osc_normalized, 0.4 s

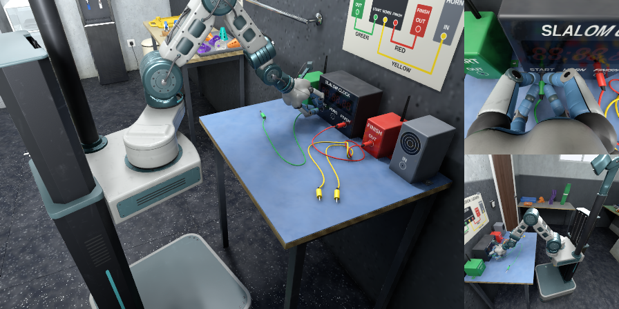R 685 -30 58, 74 -19 -64, -61 -58 -54, 15, tips 0 -17 158, 16 0 157, 0 18 158, -18 0 158. Base. Camera -185 -718 614, 47 66 -58, 80 -60 -4

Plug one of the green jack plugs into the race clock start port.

[0.038, -0.010, 0.003, 0.000, 0.000, 0.000, 0.99, 0.000, 0.000, 0.000, 0.000, 0.000, 0.000, 0.000, -0.006, -0.008, 0.008, 0.000, -0.008, 0.000, 0.000, 0.000]
